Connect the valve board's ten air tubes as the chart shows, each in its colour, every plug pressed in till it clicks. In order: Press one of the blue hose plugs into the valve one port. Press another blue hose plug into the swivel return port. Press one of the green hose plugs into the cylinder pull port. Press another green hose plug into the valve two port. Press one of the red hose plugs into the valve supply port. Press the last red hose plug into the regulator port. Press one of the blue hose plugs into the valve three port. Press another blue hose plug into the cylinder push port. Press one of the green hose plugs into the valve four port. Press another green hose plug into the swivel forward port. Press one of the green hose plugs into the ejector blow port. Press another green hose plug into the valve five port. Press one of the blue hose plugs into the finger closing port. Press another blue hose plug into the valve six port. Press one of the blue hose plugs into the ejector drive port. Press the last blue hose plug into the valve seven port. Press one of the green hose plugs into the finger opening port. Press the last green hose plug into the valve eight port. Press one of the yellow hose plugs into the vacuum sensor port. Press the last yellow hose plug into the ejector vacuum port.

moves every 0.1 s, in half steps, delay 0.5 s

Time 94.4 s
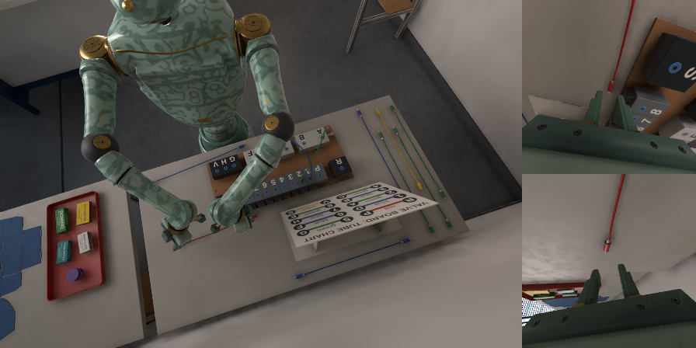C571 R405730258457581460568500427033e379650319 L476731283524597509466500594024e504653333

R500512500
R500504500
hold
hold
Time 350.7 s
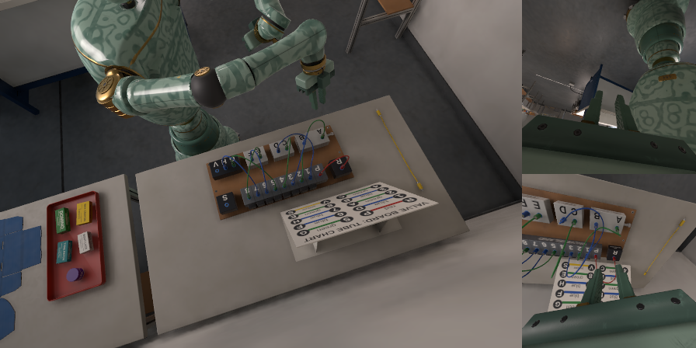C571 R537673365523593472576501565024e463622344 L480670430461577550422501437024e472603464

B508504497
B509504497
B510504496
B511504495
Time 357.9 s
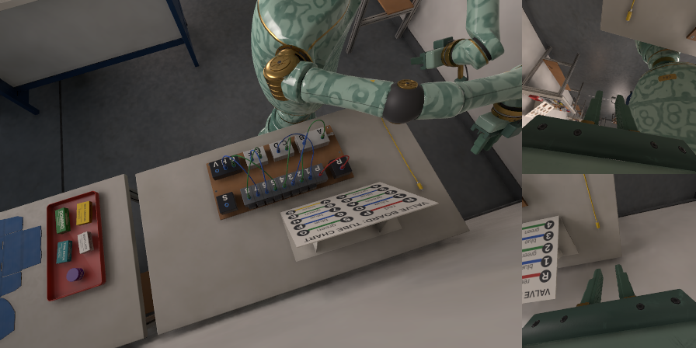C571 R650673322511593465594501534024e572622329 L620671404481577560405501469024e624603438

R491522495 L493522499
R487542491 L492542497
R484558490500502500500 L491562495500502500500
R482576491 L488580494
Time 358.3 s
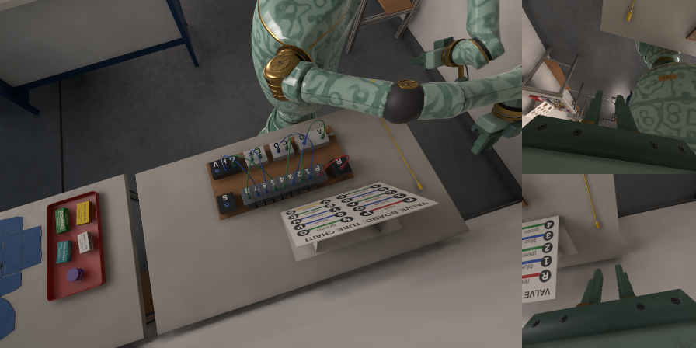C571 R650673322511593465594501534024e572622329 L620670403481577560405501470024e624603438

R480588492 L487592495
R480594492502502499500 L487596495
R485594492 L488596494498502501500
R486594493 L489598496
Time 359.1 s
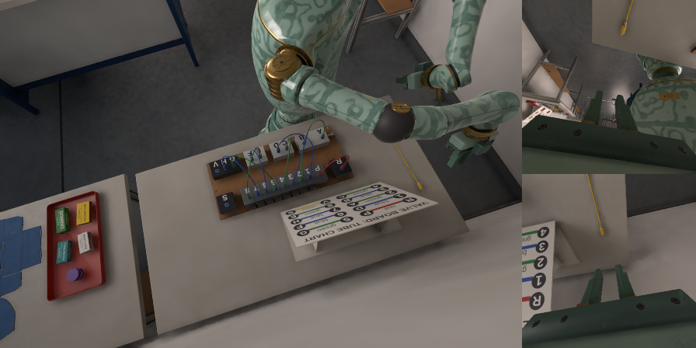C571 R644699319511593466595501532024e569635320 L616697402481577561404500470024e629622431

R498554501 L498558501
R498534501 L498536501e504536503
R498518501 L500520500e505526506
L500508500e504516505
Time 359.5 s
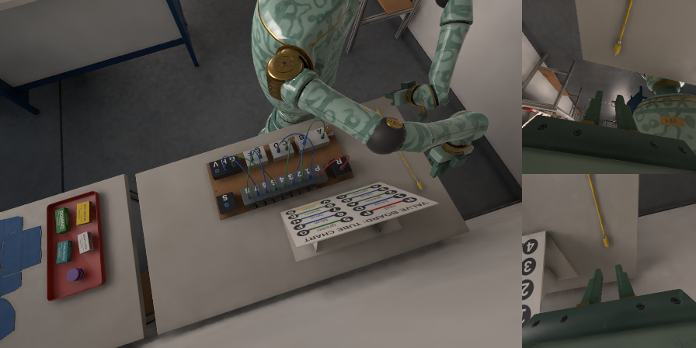C571 R642719318511593466595500532024e570647320 L615718401482577561404500471024e630637427

Le501504502
R500498500 L498500501
hold
hold
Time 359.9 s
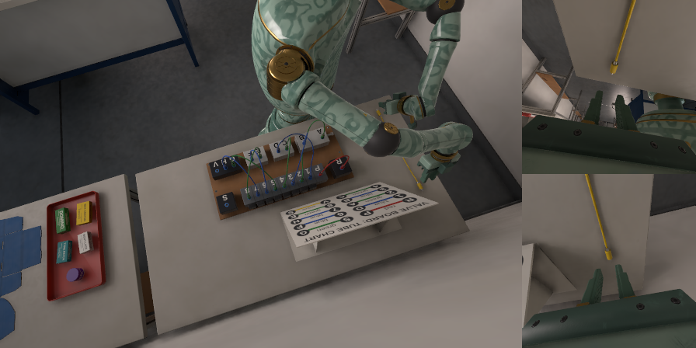C571 R642729317511593466595501531024e570652321 L615728401482577561404500472024e630645427

hold
hold
hold
L498496501
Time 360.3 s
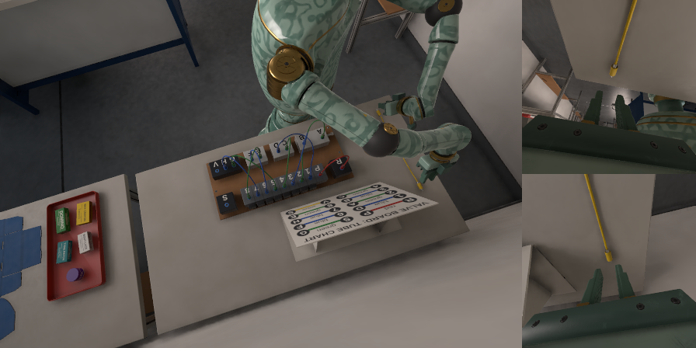C571 R642730317511593466595500531024e571652322 L615729401482578560404500472024e630645427

hold
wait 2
R500506500 L500508500
R501516497 L499516498500498500500
R502530495 L500528496
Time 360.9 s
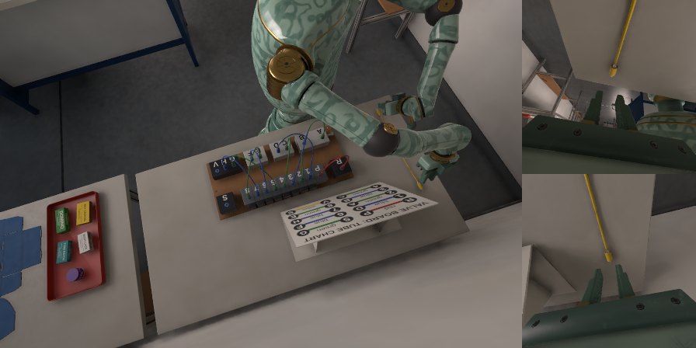C571 R642730317511593466595500531024e571652322 L615729401482578560404500472024e630645427

R503538492499500498500 L500538496500496500500
R502538495 L501542497
R501536497 L501538497
R499532498 L499532498e496534502
R498528501 L498528501e499532507
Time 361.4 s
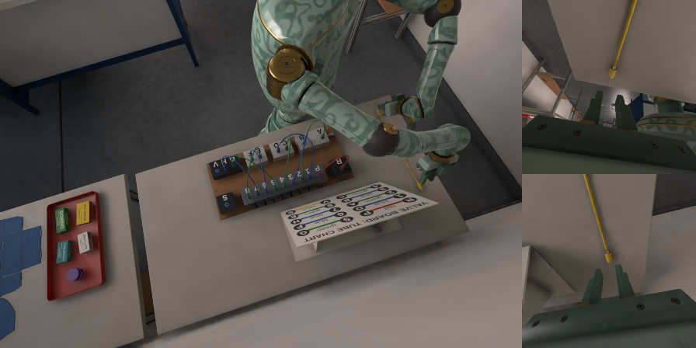C571 R642732317511593466595500531024e571655323 L615731401482578560404500471024e629648426

R500520500 L498520501
R500510500 L500512500
R500506500
R500506500
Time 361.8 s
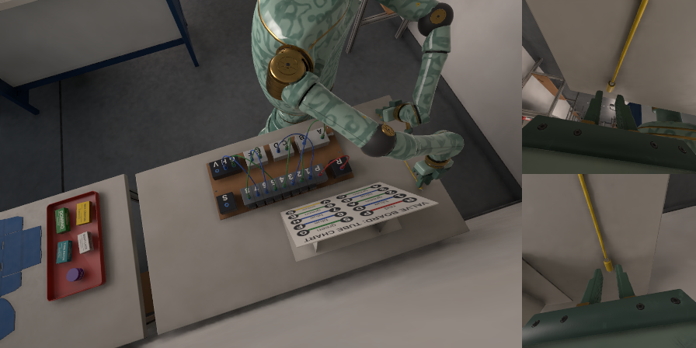C571 R643741316511593466595500531024e572660325 L615740400481577560405500470024e628655425

hold
hold
R500504500501500502477 L500502500498500501476
R500500500 L500498500
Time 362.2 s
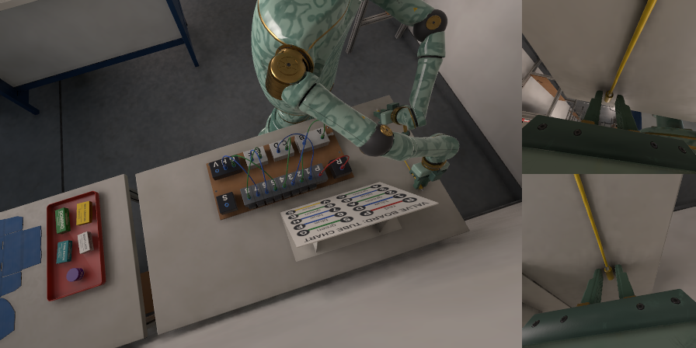C571 R643744316512593466595500531024e572662326 L615743400481578560405500469024e627658425

hold
hold
hold
hold
hold
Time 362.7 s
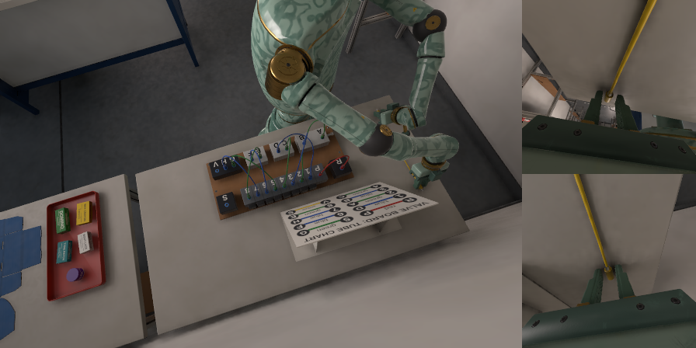C571 R643744316511593466595500531012e572662326 L615743400481578560405500469012e627658425

R497494499 L500492500
R498488501 L499486498
R497476504499500498500 L501476497
R496464506501502497500 L500464496
R499446507503504496500e486472476 L500446496496500500500
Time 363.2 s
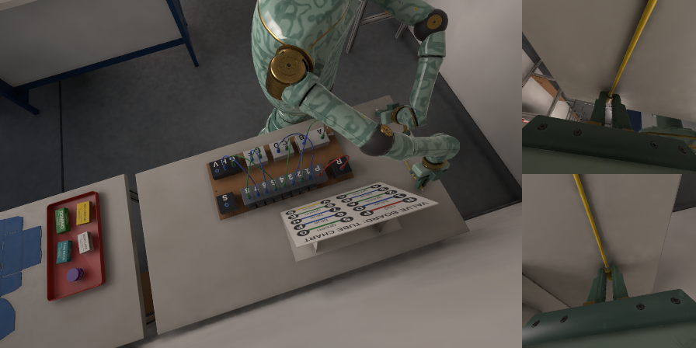C571 R643744316511593466595500531012e572662326 L615743400480578560405499469012e628658426

R501430506506506493500e484462470 L499432494491500500500
R500414504507510488500e478450464 L500416496487500502500
R502402504508512485500 L500404496486500502500
R502396504512514483500 L498398496482502504500
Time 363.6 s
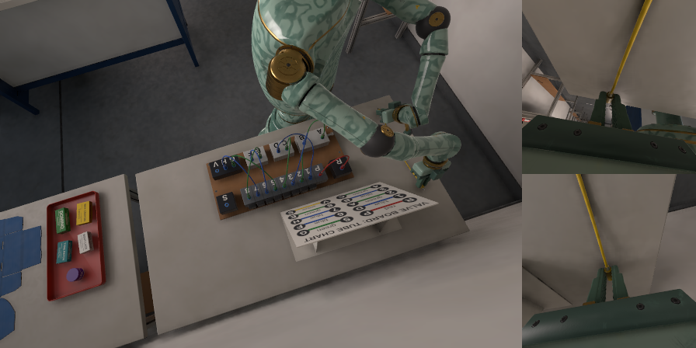C571 R643739316512593466595499531012e571658324 L615738399481578560405500469012e629654426

R502394504513516481500 L498396496479502503500
R503394501515518480500 L499394494479502503500
R500394500515518480500 L498396490479502503500
R498394496517518479500 L494396487477504502500
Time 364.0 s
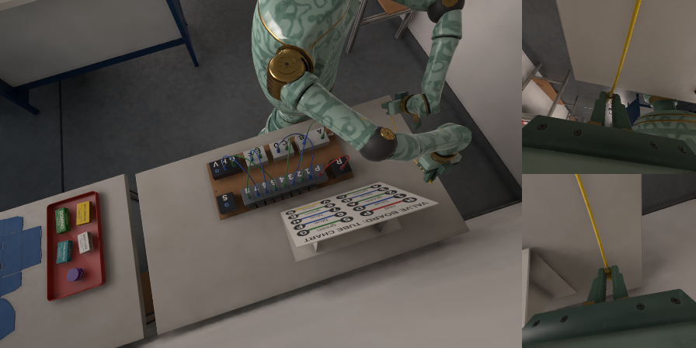C571 R643722317518594469596490524012e567649316 L616721398481583552405497470012e634641432

R496394491518518478500 L492396484476504500500
R490396485521518479500 L489400477474504501500
R485398478523520478500 L487402468474504501500
R481404474525522477500 L485408463471504500500
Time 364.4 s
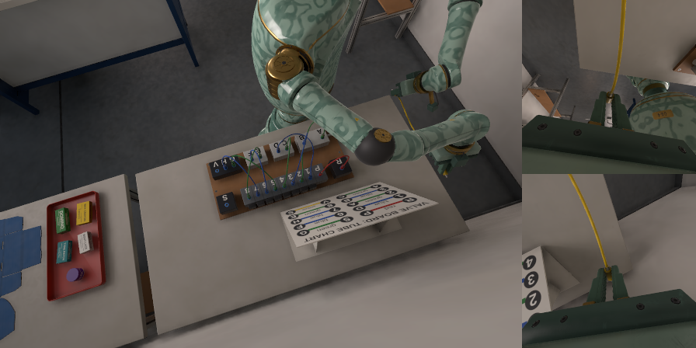C571 R643699318528593476596474510012e560638310 L615699396480590539404490473012e637626443

R478410468525522477500 L482412458470504501500
R473418462529522477500 L479420450467506500500
R469428459534522475500 L477432442466506498500
R463446455539524475500 L475450434463506496500
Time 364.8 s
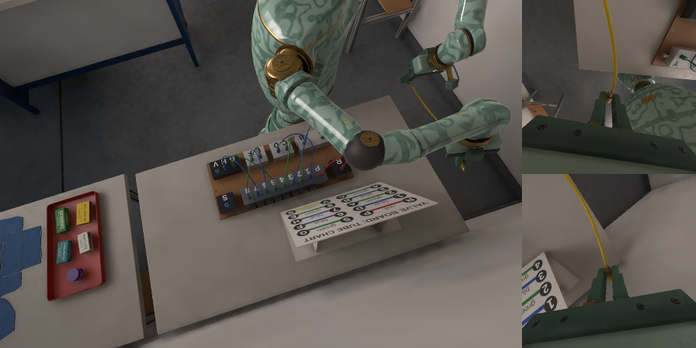C571 R641677315540590485591458492012e550631303 L613678392481596521403486479012e636615450

R460462453542526476500 L475464428458506496500
R458478454542524478500 L475480423458506496500
R455486457544524477500 L477490418457506494500
R453492462545522479500 L477496414457506494500
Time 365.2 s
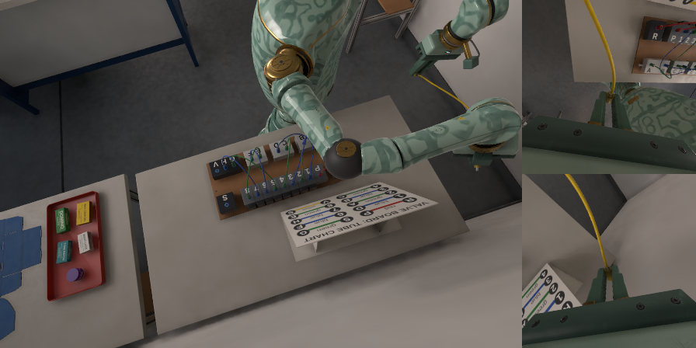C571 R636660307554584497579448468012e537630297 L609661381482598499403482486012e634609452

R450494469546518480500 L479498410459504493500
R448494480545516483500 L484498406462504494500
R450494488541514485500 L488496400463504493500
R448494489542512487500 L489496397464504490500
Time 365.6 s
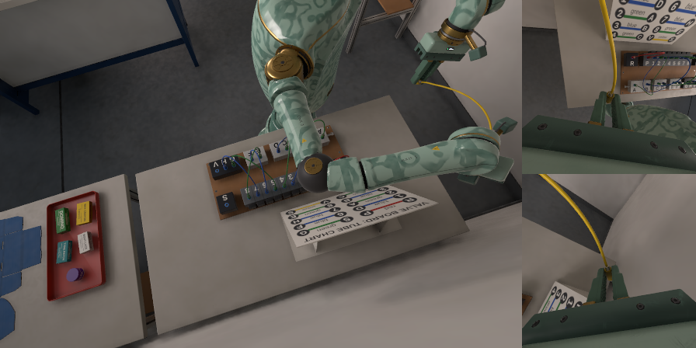C571 R627654297568572510561451438012e521637292 L604655365485595471401484496012e634611449

R447494486545510487500 L486496400464502489500
R452494478543508488500 L484496410464502489500
R459494475540506490500 L483496426469502490500
R470496479530504493500 L487498449477502493500
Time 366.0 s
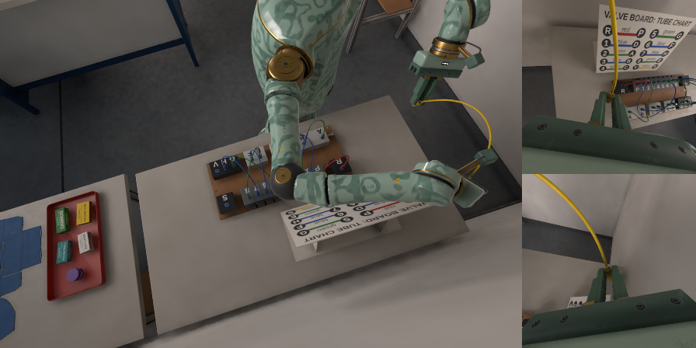C571 R617653292579558522547468418012e506644291 L601654345488584447401488504012e633617441

R481496487520502495500 L492500469484502494500
R491498495 L498500486
hold
L498500501498500501500
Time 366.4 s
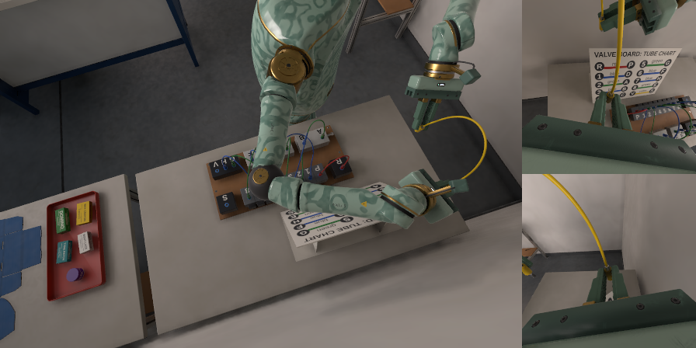C571 R606652287584542533540492409012e494647292 L597653326493570429400497507012e629621432

hold
hold
L501500502
B498499500
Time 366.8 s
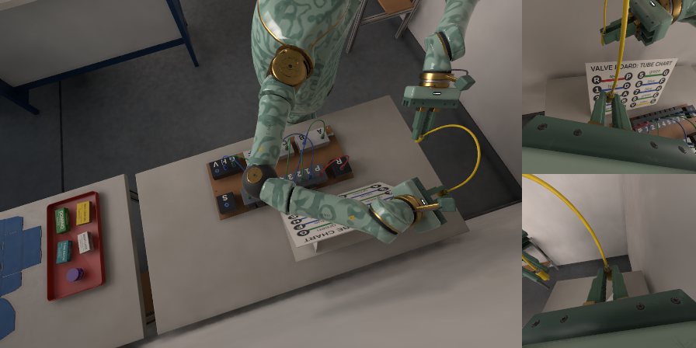C571 R604651285586537536539499408012e492647293 L597653321494565424400500508012e629623430

B495498501
B492496501
B488495501
B484493502
B480491503
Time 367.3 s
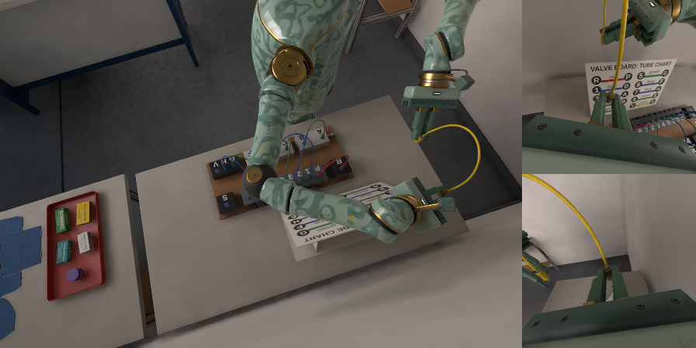C571 R604651285585538536539499408012e491647293 L596653322494564424400500508012e628623430

B477490503
B474489503
B471487503
B467485504
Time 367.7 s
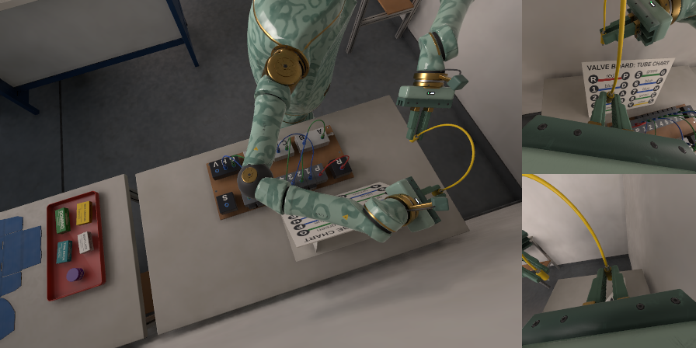C571 R599651286585538536539499408012e487647293 L592653322494565424400500508012e623623431

B465484504
B462483505
B459482505
B457481505
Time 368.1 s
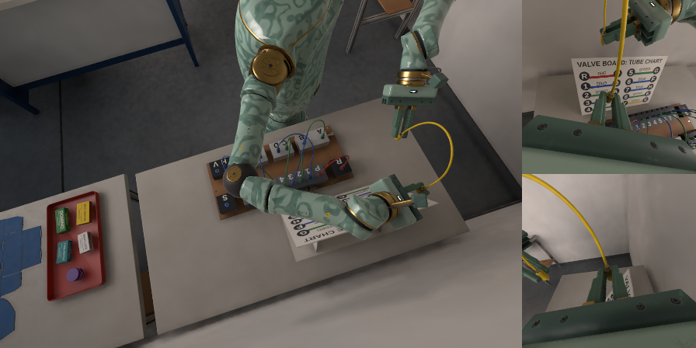C571 R589651288585538537540499408012e476647294 L581653324495565424400500507012e611623433

B455480505
B453479506
B451478506
B451478506
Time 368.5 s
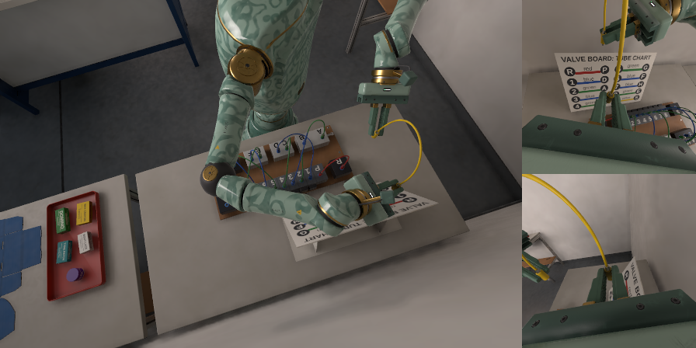C571 R573651291584538538541499409012e460647295 L565653326496565424400500506012e594623436

B449477506
B448476506
B447476507
B446476507
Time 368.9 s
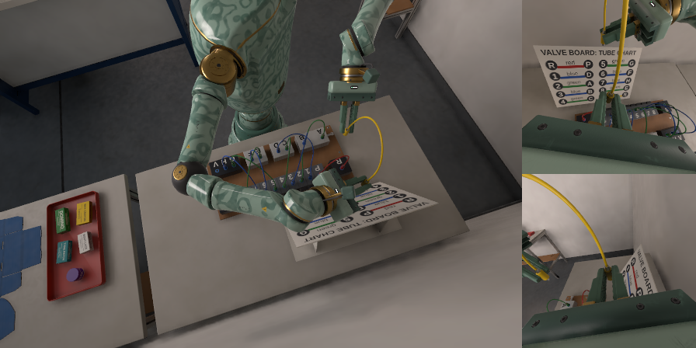C571 R553651293584538539543499410012e441647295 L544653329497565424400500504012e572623439

B446476507
B447476506
B447476506
B447476506
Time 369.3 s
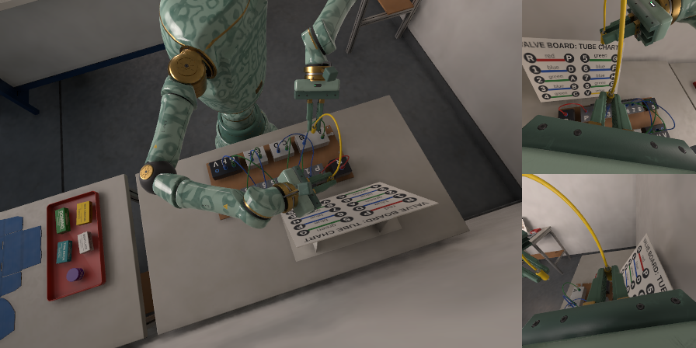C571 R532651296583538541544499410012e419647296 L522653331498565424400500502012e548623441

B448477506
B449478506
B451478506
B452478506
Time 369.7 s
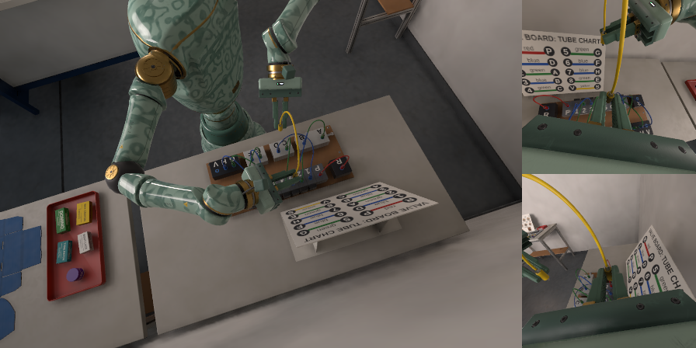C571 R510651298582538543546499411012e397647296 L499653333500565424400500500012e523623444

B454479506
B455480506
B458481505
B461483504
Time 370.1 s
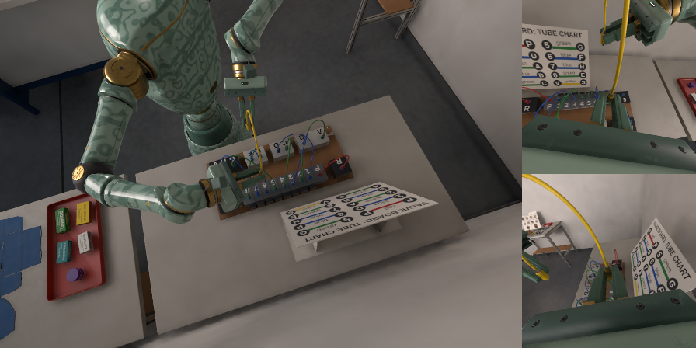C571 R488651300581538544548499412012e376647296 L477653335501564424400500498012e498623446

B463484505
B467485504
B469486503
B472488503
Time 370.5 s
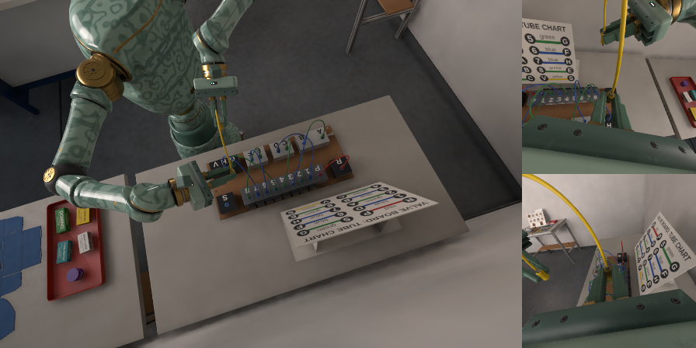C571 R469651301581537545549499413012e357647295 L458653336503564424400500497012e478623447

B476489503
B479490503
B482492503
B486494502
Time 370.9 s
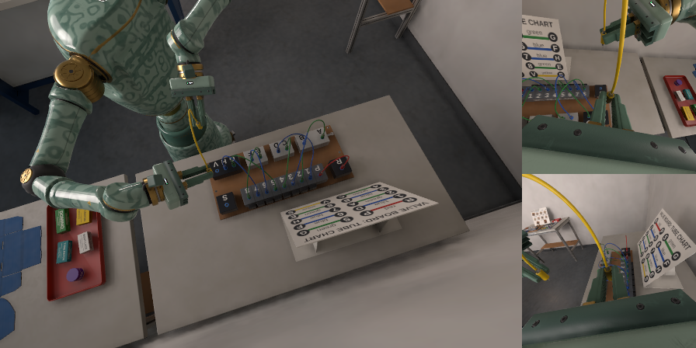C571 R455651302580538546550499414012e343647295 L443653337503565424400500496012e461623448

B489495501
B493497501
hold
hold
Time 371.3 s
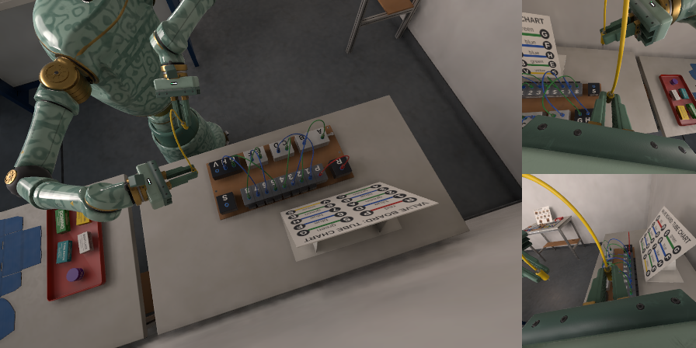C571 R446651302580538547551499414012e334647294 L434653337504565424400500495012e451623449

hold
hold
hold
R498510501 L498510501
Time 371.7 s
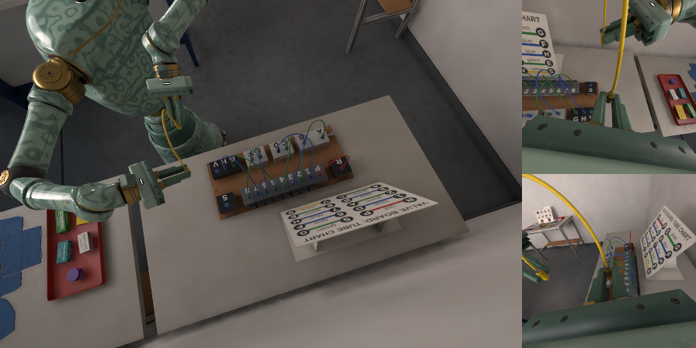C571 R443651302580537547551499414012e331647294 L430653337504565424400500494012e447623449

R498528501 L499526503
R496552502 L496552502
R496574502500502500500 L496574502500502500500
R496594502 L496590502
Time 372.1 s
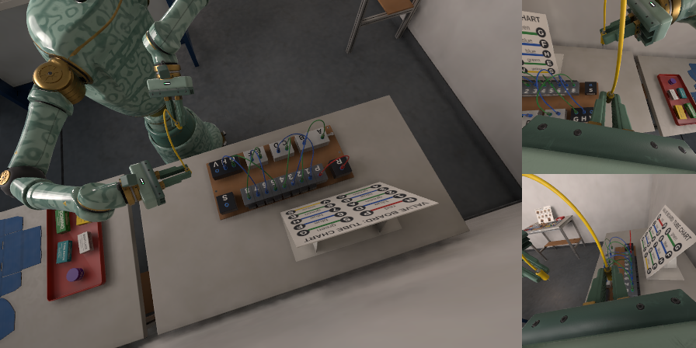C571 R443651303580538547551499414012e331647294 L431653337504565424400500494012e448623449

R496608502 L497604504
R496610500501502502500 L497608504
R496612500 L496608502
R496610502 L495608503500502500500
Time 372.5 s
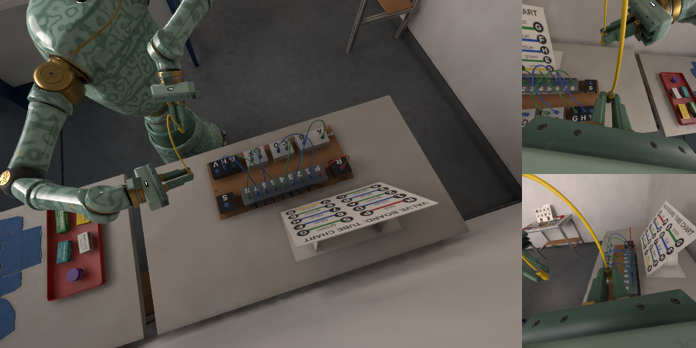C571 R443661303580538547551499414012e329649294 L430663337504565424400500495012e449629449

R496610502 L496608502
R496610502500502500500 L497608504e492568497
R496608502 L497606504
R498594501498502501500e520538508 L498590501
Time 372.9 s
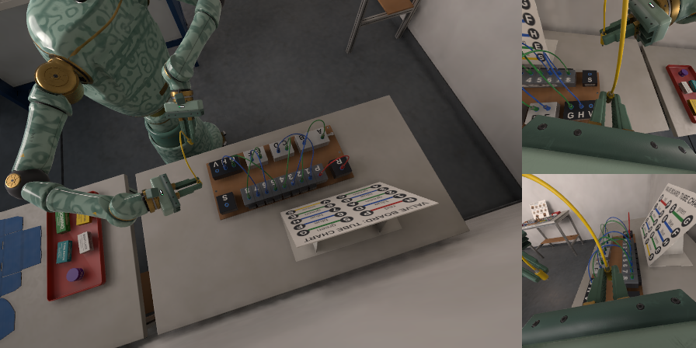C571 R442685303580538546550500413012e328654295 L430686338504565424400500495012e450643448

R498576501 L498572501500502500500
R498548501 L499548503
R498528501 L499526503
R499510498 L499510503
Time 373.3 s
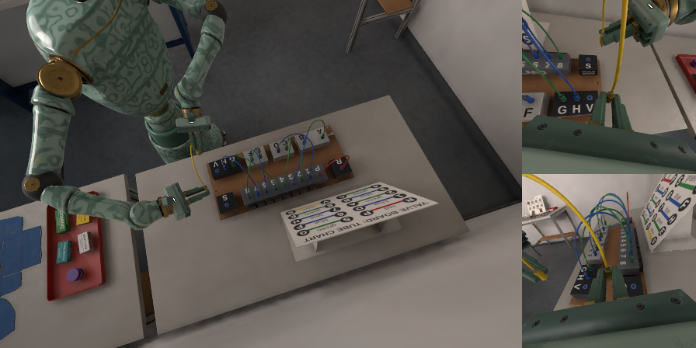C571 R442708303580537546550500413012e332664296 L430709338503565424400500496012e449658447

R498504501 L498504501
hold
hold
R501498502
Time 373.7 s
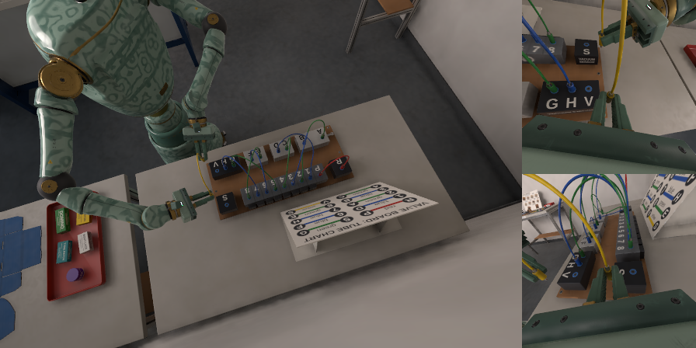C571 R442720303581538545549500413012e334669298 L430721338502565424400500497012e446666447

hold
L503498501
R507500497 L507500497
R516500492501500497500 L515502490497500499500
R531502485 L529502482
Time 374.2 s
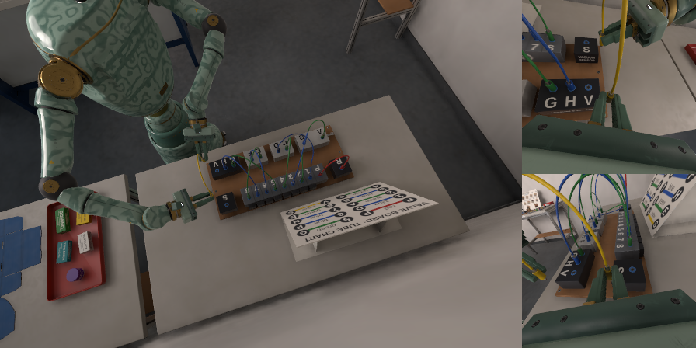C571 R442721303581538545549500413012e335670298 L429721338502565424400500497012e446666447

R542502480501502497500 L537504476496498500500
R542504478 L541506474
R537506480502500499500 L536508478497500499500
R527508487 L526508485e492492484
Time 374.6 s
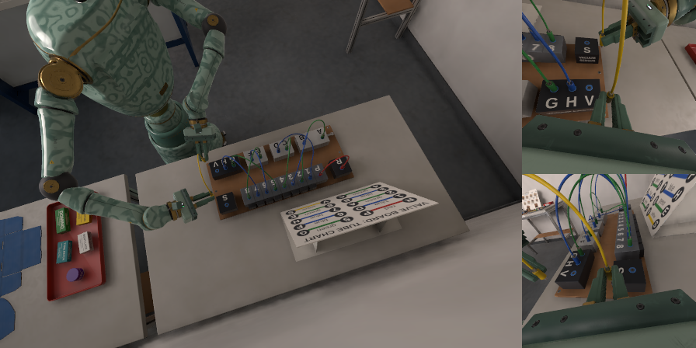C571 R443721302581538545549500413012e337671298 L431721337502565424400500497012e446667447

R516512492 L514512493e493498490
R507514497499502498500 L505514497e493506494
R502516499 L502516499e494510496
R498518501 L500518500e494512496
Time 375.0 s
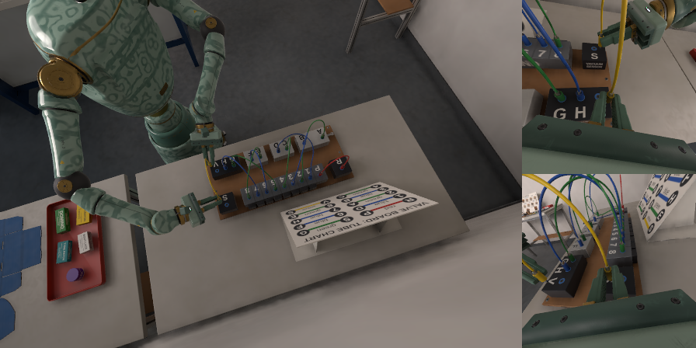C571 R451722298581536546549500413012e346675300 L438723332503563422400500496012e444666443

R498516501 L498516501e495510498
R498516501 L501512502
R500516504 L501512502
hold
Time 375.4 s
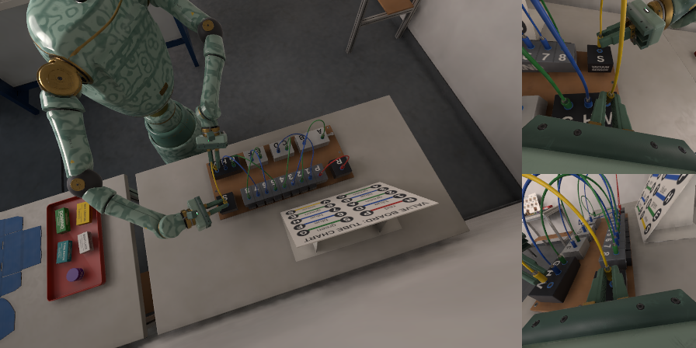C571 R454725296582536546549500413012e350677302 L441726330503562422400500497012e442667441

L501510502
hold
hold
R500518504 L501516502
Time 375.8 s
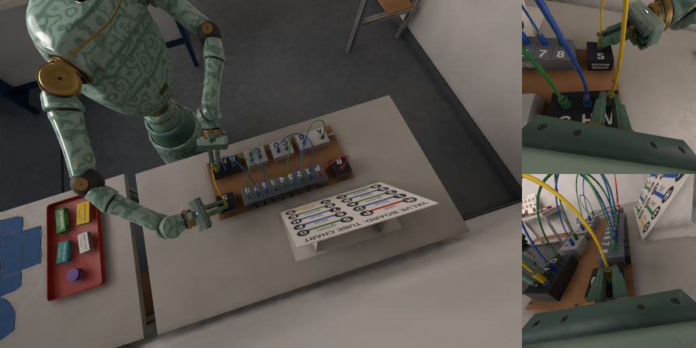C571 R454727296582534545548499412012e351678303 L441728330503562421400501497012e442668441

R500524504 L501522502
R500528504 L501524502
R500528504 L501526502
hold
hold
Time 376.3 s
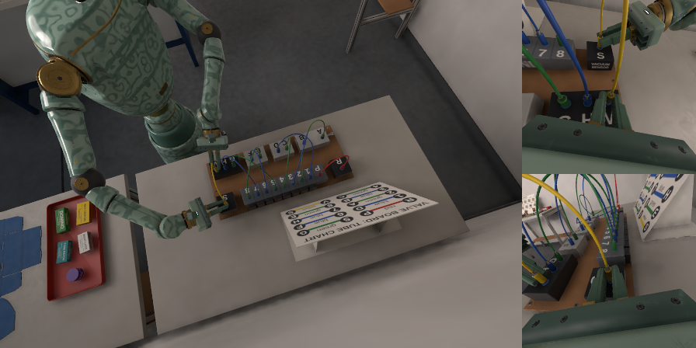C571 R454727296582534545548499412012e351679303 L441728330503561421400501497012e441669441

R502514504 L501510502
R502508504 L501504502
R500506504
L501502502
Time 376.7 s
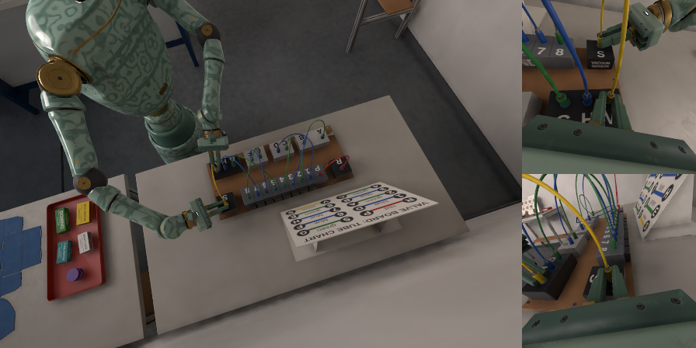C571 R454728296583533545548499412012e352680304 L441730330503560420400501497012e441670441

hold
hold
R500500500500500500500
hold
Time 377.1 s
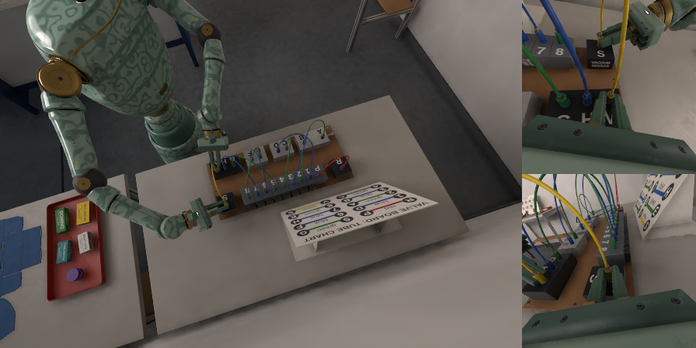C571 R454728296582534545548500412012e351679303 L441730330503562421400500497012e441670441

hold
hold
R501500502500500500512 L502502504500500500512
hold
hold
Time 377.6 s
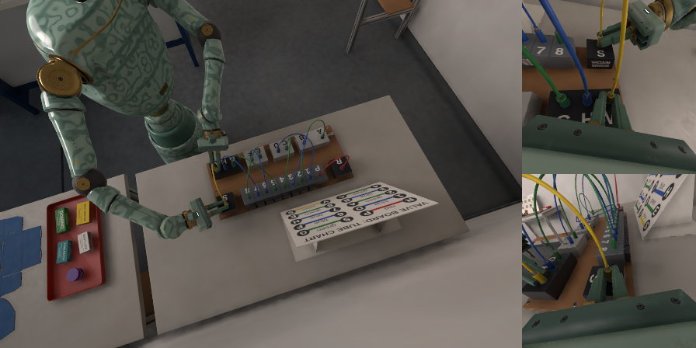C571 R454728296582534545548500412012e351679303 L441730330503562421400500497012e441670441

hold
hold
R499502503499500503500
R496502502 L500496504
R490498498 L498492510
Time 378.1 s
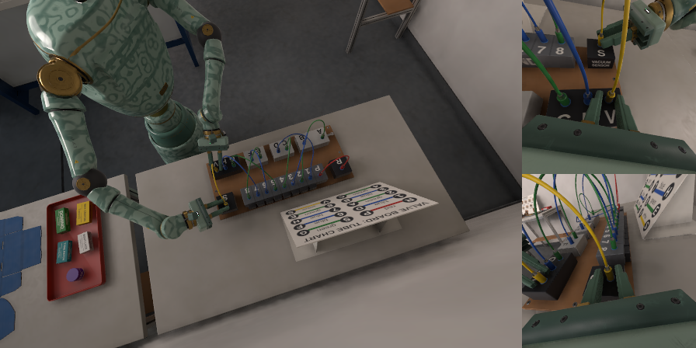C571 R454729296582534545548500413024e352679303 L441730330502562421400500497023e441670441

R483490493 L499484516
R476482487 L500474522
R471474485500498500500 L499464525
R473464486 L499456525
R480448490 L499442521
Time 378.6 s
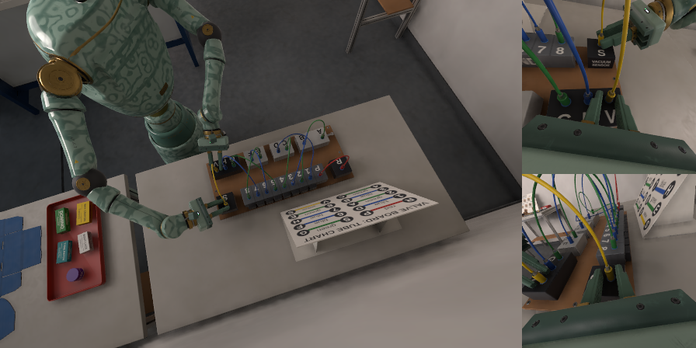C571 R454729296582535545548500412024e351679303 L441729331503562421400500497024e442669442

R486432493 L499426516
R490420494 L498412510e520436510
R494412496 L499406507e518428509
R495406498 L500404504e513430505
